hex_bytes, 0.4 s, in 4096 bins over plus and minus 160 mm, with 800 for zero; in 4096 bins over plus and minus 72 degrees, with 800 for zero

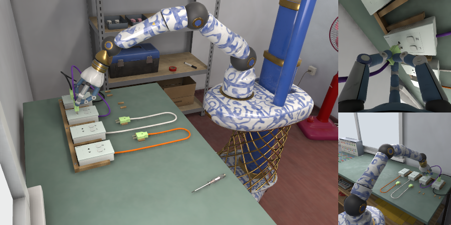R -321 597 980, -50 82 -28, 77 28 -57, 8, tips 0 -15 146, 3 2 141, -15 9 147. Base. Camera 686, 3 54 84, 100 -5 0

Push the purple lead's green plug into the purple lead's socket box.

800800800800800800FFF8008207EF7D67EE7EC8187E57E7800800800
